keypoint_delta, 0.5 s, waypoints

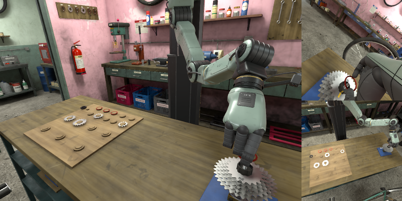R 217 287 322, -1 100 -3, -53 -3 -85, 20, tips 22 29 129, 23 83 131, 8 52 82, -14 50 72. Base. Camera 450, -2 37 93, 100 5 0

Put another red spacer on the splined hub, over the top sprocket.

R499506500492499485508500511t500502499i500495498m500500500r500500500 B500500500
